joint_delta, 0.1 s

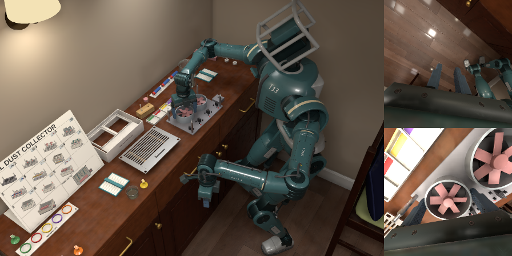R joints 72 52 -76 107 -101 93 -46, 441 -232 38, 0 0 -100, -99 -16 0, 99. L joints 86 62 -81 93 88 -95 5, 481 355 107, 0 0 -100, -45 -89 0, 29. Torso joints 375. Base. Camera 705 1220 1359, -14 -70 -70, -97 23 -4

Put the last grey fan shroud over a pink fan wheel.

R500500500500500500500502 B500500500
